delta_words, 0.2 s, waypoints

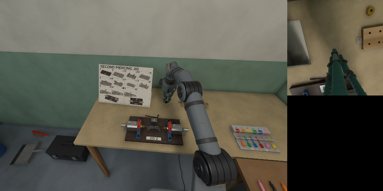R 175 663 706, 1 99 15, 88 -8 48, 23. Base. Camera 717, 0 66 75, 100 0 0

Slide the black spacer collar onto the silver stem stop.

R left 31 up 7 near 48 tipnear 1 tipleft 1 close 23 B500500500
